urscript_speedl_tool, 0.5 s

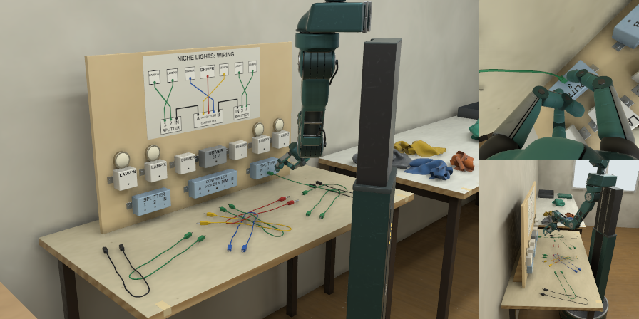R 172 643 2079, -59 75 28, -69 -66 31, 34, tips 0 29 107, 20 12 152, -21 12 153. Base. Camera 735, 0 28 96, 100 1 0

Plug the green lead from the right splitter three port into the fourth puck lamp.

speedl(in_tool([0.008, -0.100, -0.048, 0.10, 0.96, -1.19]), a=5)
rq_move(197)
set_thumb([0.000, 0.000, 0.000])
set_index([0.000, 0.000, 0.000])
set_middle([0.000, 0.000, 0.000])
set_base([0.000, 0.000, 0.000])
